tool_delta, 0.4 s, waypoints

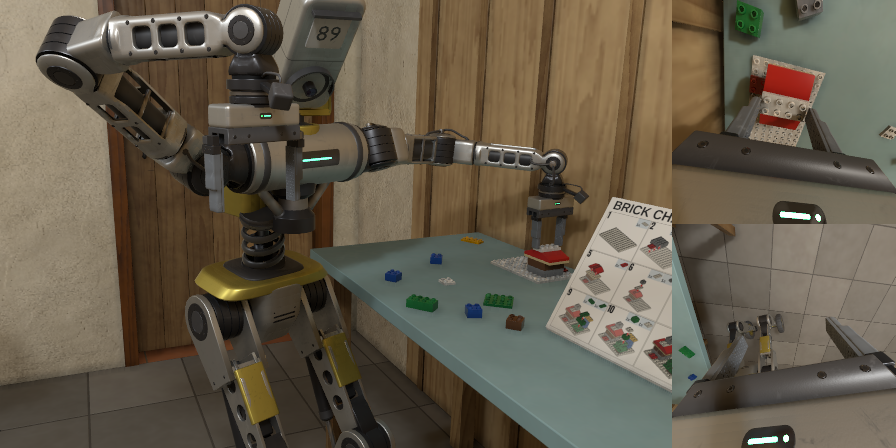R -103 153 803, 0 100 0, -74 0 -67, 110. L 548 407 1540, 1 100 0, -92 1 -40, 64. Base. Camera 497, 0 23 97, 100 -1 0

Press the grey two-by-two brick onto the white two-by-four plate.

R500500500 L525501474500500523466 B500500500
